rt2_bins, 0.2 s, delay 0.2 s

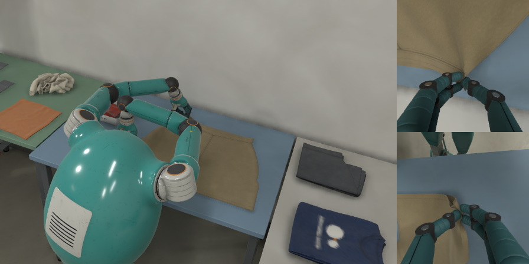R 285 196 886, -4 -11 -99, -30 95 -9, 0, tips 0 -11 145, 12 2 147, -12 3 146. L 712 218 856, 42 -9 -90, -21 96 -19, 0, tips 0 6 146, 12 -9 147, -12 -7 147. Base. Camera -750 -818 2093, 67 43 -60, 59 -80 9

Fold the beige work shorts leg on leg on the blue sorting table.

0 128 128 128 128 128 128 255 128 128 128 128 128 128 128 128 128 128 128 128 128 128 128 255 128 128 128 128 128 128 128 128 128 128 128 128
